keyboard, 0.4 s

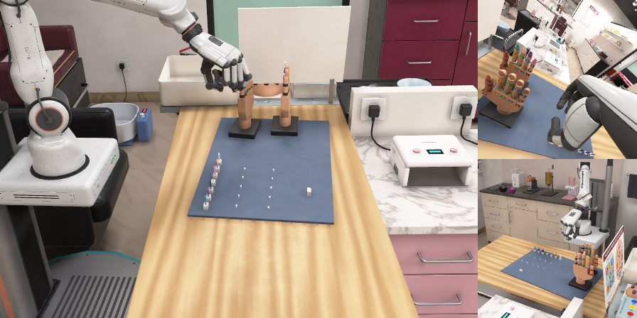R -49 619 1468, 5 100 0, 96 -5 -29, 11, tips 24 44 155, 25 90 157, 9 62 105, -14 57 94, -31 55 85. Base. Camera 823, -1 50 87, 100 2 0

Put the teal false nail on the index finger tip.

> a29 f27 s67 i1 q2 j2 x1
